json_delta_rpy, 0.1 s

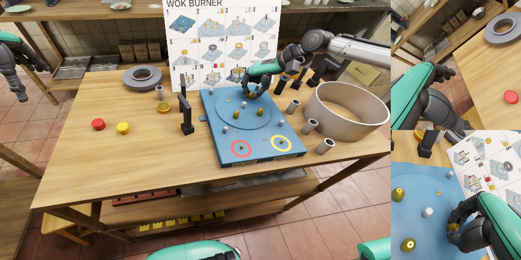R 564 -291 54, -1 -1 -100, 71 71 -1, 10, tips 14 33 124, 24 58 125, 6 58 124, -10 41 64, -21 39 58. L 542 298 179, 0 0 -100, -100 -1 0, 96, tips 15 12 123, 21 -106 124, 4 -106 125, -13 -107 122, -28 -104 102. Base. Head -10 42. Camera 147 -15 422, 61 -12 -78, -17 -99 3

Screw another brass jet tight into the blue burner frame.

{"right": {"rotation": {"roll": 0.0, "pitch": 0.3, "yaw": -8.6}, "grip": 0.00, "thumb": {"thumb_x": 0.9, "thumb_y": 1.8, "thumb_z": -0.2}, "index": {"index_x": 0.0, "index_y": -1.3, "index_z": -0.7}, "ring": {"ring_x": 0.0, "ring_y": 0.0, "ring_z": -1.7}}}
